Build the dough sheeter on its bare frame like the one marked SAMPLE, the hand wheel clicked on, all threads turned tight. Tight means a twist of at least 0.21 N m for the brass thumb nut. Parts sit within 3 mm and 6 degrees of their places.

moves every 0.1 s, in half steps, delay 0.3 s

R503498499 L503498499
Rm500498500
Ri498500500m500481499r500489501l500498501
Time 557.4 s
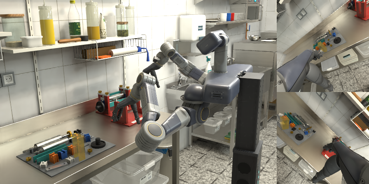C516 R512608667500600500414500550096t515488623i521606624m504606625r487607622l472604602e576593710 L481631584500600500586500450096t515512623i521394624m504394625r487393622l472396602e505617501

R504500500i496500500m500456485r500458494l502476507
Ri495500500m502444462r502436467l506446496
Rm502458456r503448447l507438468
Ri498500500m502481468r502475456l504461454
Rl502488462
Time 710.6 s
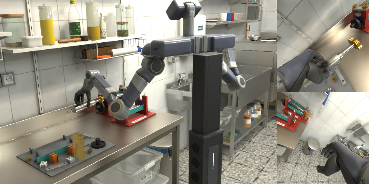C516 R628608773500600500445500583040t515520625i521574625m504575626r488574622l472576609e657622716 L413643694500600500575500434032t517477624i522429625m504430625r487430622l473435609e470629617

L575490578e482496552
L576492576e482492554
L576494576e484490560
L576496576e487490566
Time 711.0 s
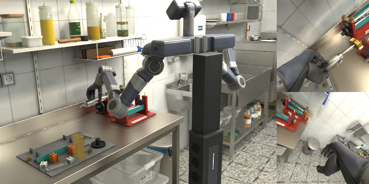C516 R628608773500600500445500583040t515520625i521574625m504575626r488574622l472576609e657622716 L430641711500600500575500434032t517477624i522429625m504430625r487430622l473434609e467629626

L573498577t499455479m500515495r501508498l500501500e490488573
L573500577e493486575
L573502577e499484578
L574506575e505484579
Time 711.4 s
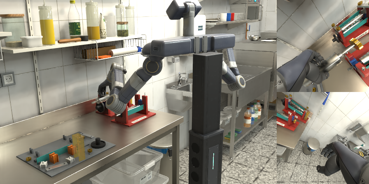C516 R628608773500600500445500583040t515520625i521574625m504575626r488574622l472576609e657622716 L446641728500600500575500434032t517477624i522429625m504430625r487430622l473434609e464627639

L574508575e509482579
L574510575e517482579
L572512574e524482579
L571520573e530482575
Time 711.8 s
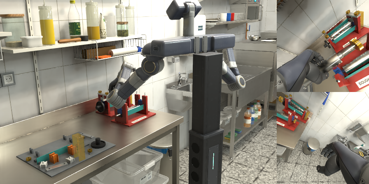C516 R628608773500600500445500583040t515520625i521574625m504575626r488574622l472576609e657622716 L462643746500600500575500434032t516477624i522429625m504429626r488430622l472434609e464624656

L568526570e534484568
L554542554e535494551
L536556537502500501500e530504529
L517558515e520510509
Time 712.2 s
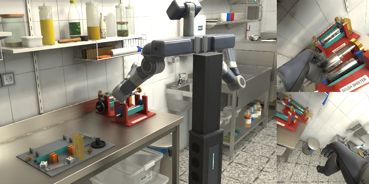C516 R628608773500600500445500583040t515520625i521574625m504575626r488574622l472576609e657622716 L478647763500600500575500434032t516477624i522429625m504429626r488430622l472434609e469621673

L504546500
L497524494
hold
hold
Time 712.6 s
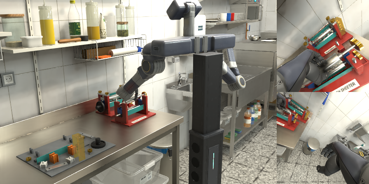C516 R628608773500600500445500583040t515520625i521574625m504575626r488574622l472576609e657622716 L485660770500600500575500434032t516477624i522429625m504429626r488430622l472434609e476621680

hold
hold
L499494497
L499496497499498502500
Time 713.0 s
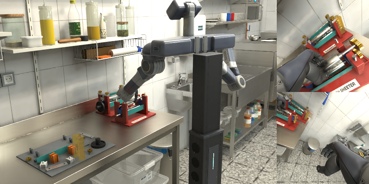C516 R628608773500600500445500583040t515520625i521574625m504575626r488574622l472576609e657622716 L485662770500600500575500434032t516477624i522429625m504429626r488430622l472434609e477623679

L498500496496498502500
L499504495496498502500t499455479i498527491m501516494r501509497
L500504496498500503500
L499504497499500502500
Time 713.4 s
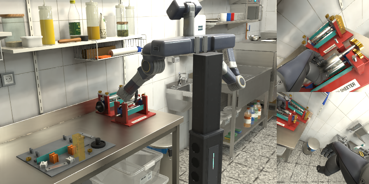C516 R628608773500600500445500583040t515520625i521574625m504575626r488574622l472576609e657622716 L485662770499600500576500435032t516477624i522429625m504429626r488430622l472434609e477622679

L499504497
L500506496
L500506496
L499506495
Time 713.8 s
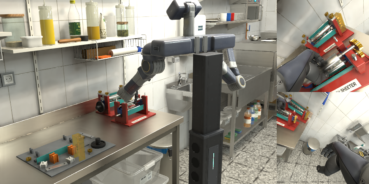C516 R628608773500600500445500583040t515520625i521574625m504575626r488574622l472576609e657622716 L484664770498600498576500435032t515477624i519429625m504429626r488430622l472434609e477622680

L499506497
L499502497
hold
hold
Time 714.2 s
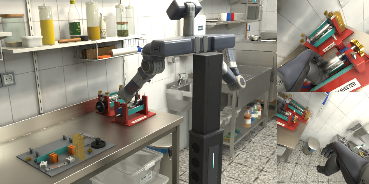C516 R628608773500600500445500583040t515520625i521574625m504575626r488574622l472576609e657622716 L485667770498600498576500435032t514477624i519430625m504430626r488429622l472433609e478623679

hold
hold
L499494495
L497494494
Li501526491r501508497l499502500
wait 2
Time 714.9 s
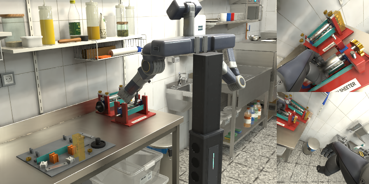C516 R628608773500600500445500583040t515520625i521574625m504575626r488574622l472576609e657622716 L485667770498600498576500435032t514477624i519430625m504430626r488430622l472433609e478623679

L499498497t499475493i500514497m501508498r500504499l500501500
Lt499500500i499500500m500501500r500500501l501500500
Lt500501500i499498500m500499500r500499500l500499500
Lt500502500i499497500m500497500r500497500l500497500
Lt500502499i499496499m500496499r500496500l499495500
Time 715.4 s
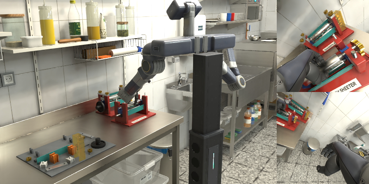C516 R628608773500600500445500583040t515520625i521574625m504575626r488574622l472576609e657622716 L484667770498600498576500435033t514478624i521430625m504429626r488429622l472433609e478624679

Lt500507499i500493500m500493499r500492500l500488500
Lt500508500i501492500m500493500r500493500l501489500
Lt501505500i501496500m500496500r500496500l501491500
Lt501501501
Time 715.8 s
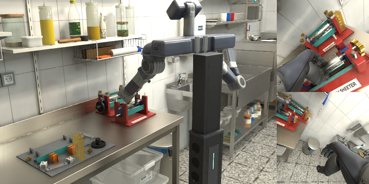C516 R628608773500600500445500583040t515520625i521574625m504575626r488574622l472576609e657622716 L484667770498600498576500435039t514481624i520426625m504426626r488426622l472431609e478623679

Lt501499500i501501500
L500484496t500498500
L500456496
L498428496
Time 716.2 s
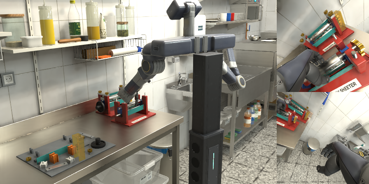C516 R628608773500600500445500583040t515520625i521574625m504575626r488574622l472576609e657622716 L484667770498600498576500435052t515488624i520420625m504420626r488420622l473419609e478623679

L498406496e482464522
L489406480e473468510
L469424450500496500500e467486481
L452448423497494501500
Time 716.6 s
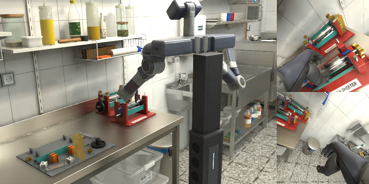C516 R628608773500600500445500583040t515520625i521574625m504575626r488574622l472576609e657622716 L484659769498600498576500435050t515486624i521421625m504421626r488420622l473419609e477621680

L444468410497492501500
L440486405497492501500
L439494407497490501500e476522426
L440498408497488501500e481520424
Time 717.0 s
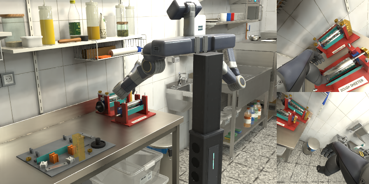C516 R628608773500600500445500583040t515520625i521574625m504575626r488574622l472576609e657622716 L478642761498600498578500437050t515486624i521421625m504421626r488420622l473419609e470618677

L440500408497488501500e490522422
L441504406497488501500e497524422
L441506406497488501500e503522423
L439506407497488501500e509522424
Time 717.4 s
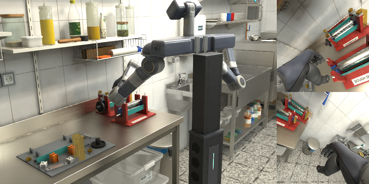C516 R628608773500600500445500583040t515520625i521574625m504575626r488574622l472576609e657622716 L465640741497600496582500443050t515486624i521421625m504421626r488420622l473419609e465623660

L439508407497486501500e515520426
L440510408497486501500e521518429
L442512409496486500500e526516432
L442512409496486500500e530514436
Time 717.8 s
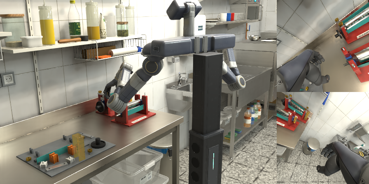C516 R628608773500600500445500583040t515520625i521574625m504575626r488574622l472576609e657622716 L452641721497600495587500451050t515486624i521421625m504421626r488420622l473419609e466629643

L440512408497486501500e532512440
L440514408497486501500e534512446
L440516408497484501500e533510452
L442516409497484501500e531506458
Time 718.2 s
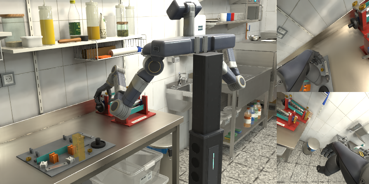C516 R628608773500600500445500583040t515520625i521574625m504575626r488574622l472576609e657622716 L439644701498600492592499460050t515486624i521421625m504421626r488420622l473419609e471632627

L442516409496486502500e529504462
L441518410496486502500e526502467
L441520410497484501500e523500472
L440520408497484501500e517498475
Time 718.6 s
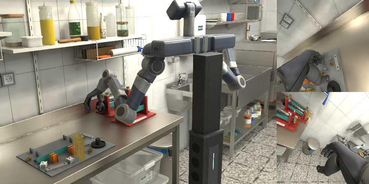C516 R628608773500600500445500583040t515520625i521574625m504575626r488574622l472576609e657622716 L425647681499600490596498471050t515486624i521421625m504421626r488420622l473419609e479635616

L440520408497486501500e511496477
L442520409497486501500e508492479
L442522409497486501500e505492484
L442522409497486501500e503502502
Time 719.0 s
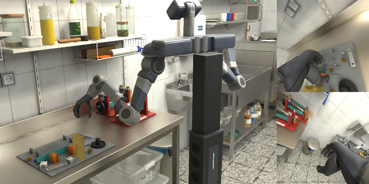C516 R628608773500600500445500583040t515520625i521574625m504575626r488574622l472576609e657622717 L412651662500599488598498482050t515486624i521421625m504421626r488420622l473419609e484635610

L443524411497488501500e502510517
L445526412497488501500e494502510
L445528412497488501500e485488494
L443528411497488501500e479480485
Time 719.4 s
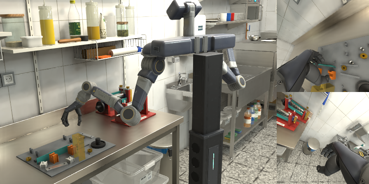C516 R628608773500600500445500583040t515520625i521574625m504575626r488574622l472576609e657622716 L399656642501599486600498492050t515486624i521421625m504421626r488420622l473419609e485634607

L444530410497490501500e475476483
L445532412499490502500
L444534414499490502500
L446540418497492501500
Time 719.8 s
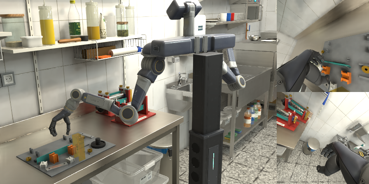C516 R628608773500600500445500583040t515520625i521574625m504575626r488574622l472576609e657622716 L386663623503599484600497501050t515486624i521421625m504421626r488420622l473419609e482632606

L451546425
L464548442499498502500
L480544467
L494532487
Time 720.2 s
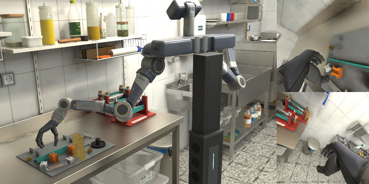C516 R628608772500600500445500583040t515520625i521574625m504575626r488574622l472576609e657622716 L374671604505598483600496508050t515486624i521421625m504421626r488420622l473418609e474626604

L499514497
hold
hold
hold
